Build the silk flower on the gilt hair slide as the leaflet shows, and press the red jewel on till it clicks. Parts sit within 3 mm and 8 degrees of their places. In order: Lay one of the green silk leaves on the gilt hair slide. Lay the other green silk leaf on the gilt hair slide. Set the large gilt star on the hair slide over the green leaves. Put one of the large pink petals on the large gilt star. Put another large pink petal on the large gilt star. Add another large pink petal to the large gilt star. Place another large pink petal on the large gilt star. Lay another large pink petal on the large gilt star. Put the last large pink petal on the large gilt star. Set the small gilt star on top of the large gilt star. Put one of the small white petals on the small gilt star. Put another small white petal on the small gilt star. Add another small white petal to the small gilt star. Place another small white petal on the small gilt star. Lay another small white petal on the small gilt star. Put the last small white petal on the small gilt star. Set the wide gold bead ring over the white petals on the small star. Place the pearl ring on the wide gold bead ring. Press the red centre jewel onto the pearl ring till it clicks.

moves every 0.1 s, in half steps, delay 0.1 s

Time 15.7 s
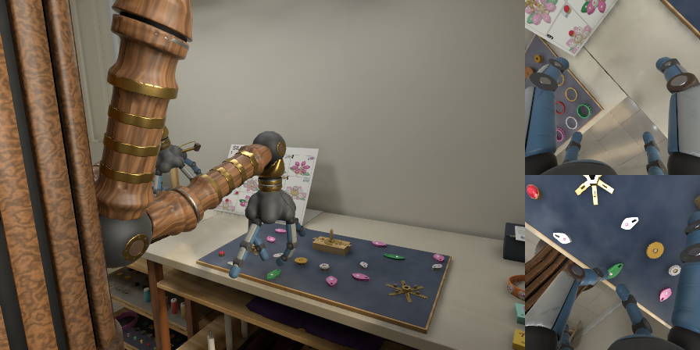C512 R503599466500600500580500440027t500477678i646500658m500523679r354500658e441548385 L422579566519594529584500445195t500610679i610500679m500390679r390500679e380554455

hold
R501502497
R503506497500496500500
R503510497500494500500
R501510497
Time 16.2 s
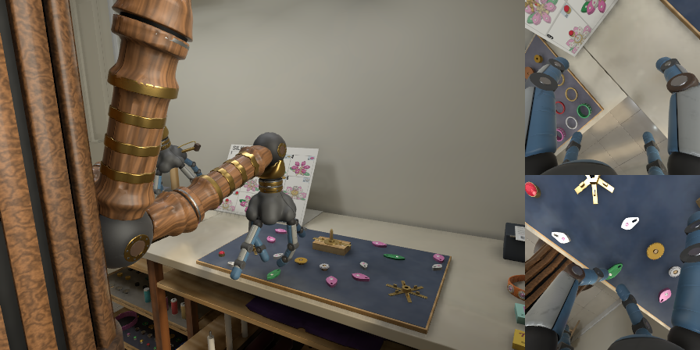C512 R504600466500600500581500442027t500477678i646500658m500523679r354500658e442549384 L422579566519594529584500445195t500610679i610500679m500390679r390500679e380554455

R499510498
R499510498 L499498498
R499510498
R499510498
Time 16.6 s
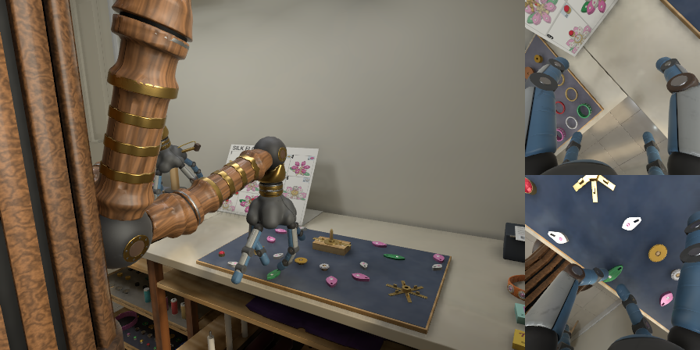C512 R504602466500600500581500442027t500477678i646500658m500523679r354500658e442549384 L422579566519594529584500445195t500610679i610500679m500390679r390500679e380554455

R501510497
R501510497
R501510497
R501512497
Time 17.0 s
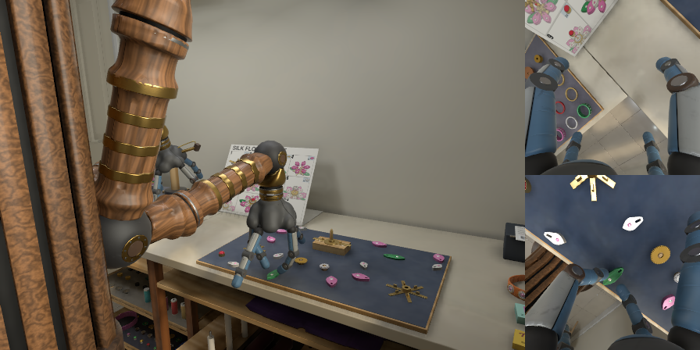C512 R504605466500600500581500442027t500477678i646500658m500523679r354500658e441548384 L422579566519594529584500445195t500610679i610500679m500390679r390500679e380554455

R499512498
R499510498
R501506497
R501506497
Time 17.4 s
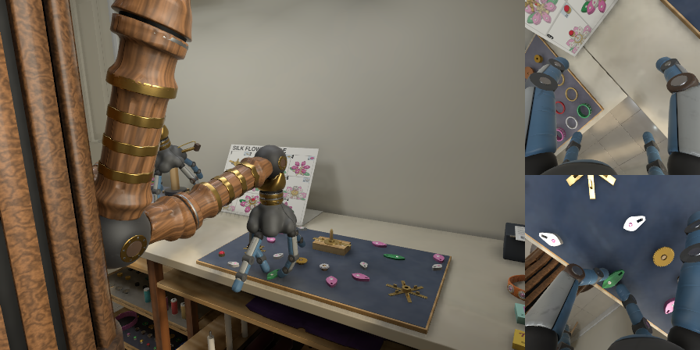C512 R504607466500600500581500442027t500477678i646500658m500523679r354500658e441548384 L422579566519594529584500445195t500610679i610500679m500390679r390500679e380554455

R499506498
R499500498
Rt500503499i499500501m500495498r501500501
Rt500507497i494500505m500489495r506500505
Rt500510495i493500506m500484492r507500506
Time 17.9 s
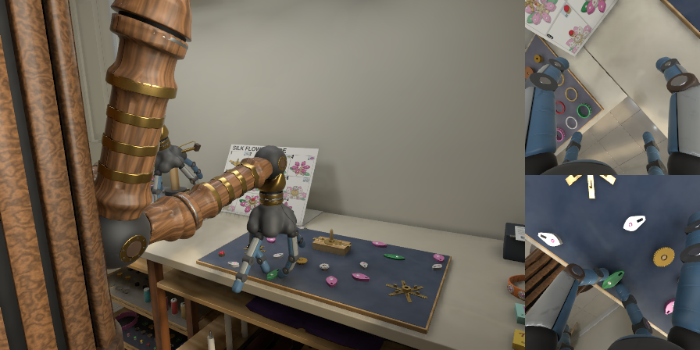C512 R504607466500600500581500442024t500478678i646500658m500521678r354500658e441548384 L422579566519594529584500445195t500610679i610500679m500390679r390500679e380554455

Rt500508496i492500506m500487493r508500506
Rt500502499i492500506m500496498r508500506
R499498498t500496502i492500506m500504502r508500506
R499496498t500492504i492500505m500509505r508500505
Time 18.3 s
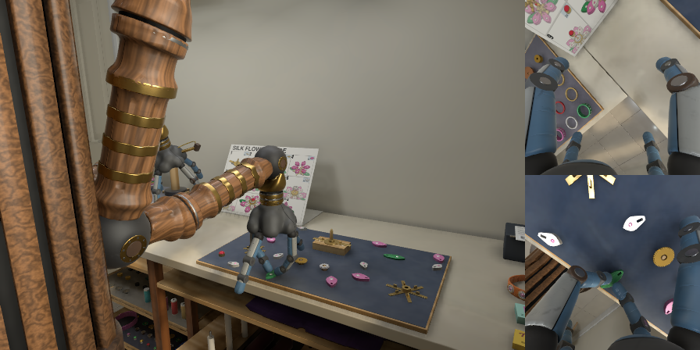C512 R504607466500600500581500442008t500485675i637500665m500513674r363500665e441548384 L422579566519594529584500445195t500610679i610500679m500390679r390500679e380554455

R499494498t500493504i498500501r502500501
R499494498i504500497r496500497
Ri516500488m500504501r484500488
hold
